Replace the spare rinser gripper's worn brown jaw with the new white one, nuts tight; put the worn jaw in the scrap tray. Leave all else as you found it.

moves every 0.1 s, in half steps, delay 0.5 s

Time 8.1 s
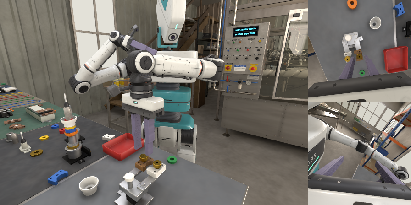C516 R507505431579536451462466414128e403535459 L490574362500600500428500569040e552515404

hold
L501500498500500500460
hold
hold
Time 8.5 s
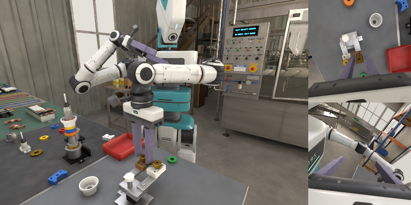C516 R507505431579536451462466414128e403535459 L490580362500600500429500570040e552517404

hold
hold
hold
hold
hold
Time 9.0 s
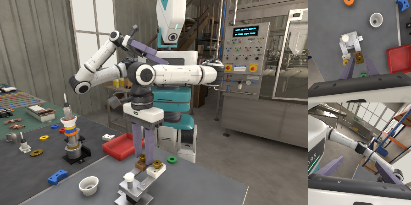C516 R507505431579536451462466414128e403535459 L490580362500600500429500570026e552518404

L500500500500450500500
L500500500500402500500
L500500500500386500500
L500500500500384500500
L500500500500384500500
L500500500500384500500
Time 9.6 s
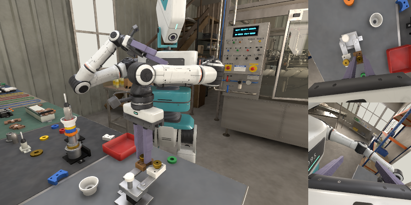C516 R507505431579536451462466414128e403535459 L490580362500600500419500559025e552518404

L500500500500384500500
L500500500500384500500
L501500498500384500500
L501500498500384500500
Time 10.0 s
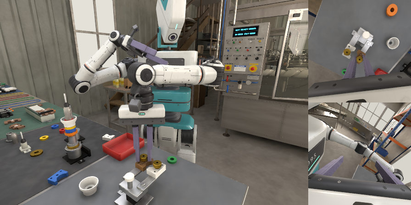C516 R507505431579536451462466414128e403535459 L490580362500600500403500475025e552518404

L500500500500382500500
L500500500500382500500e499510502
L500500500500384500500
L502500501500384500500
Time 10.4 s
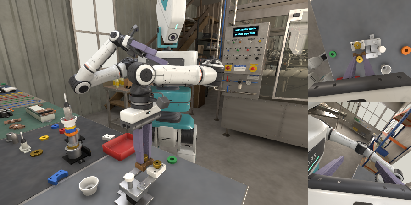C516 R507505431579536451462466414128e403535459 L490580362500600500448500415025e552518404

L502500501500384500500
L502500501500384500500
L502500501500384500500
L500500500500384500500
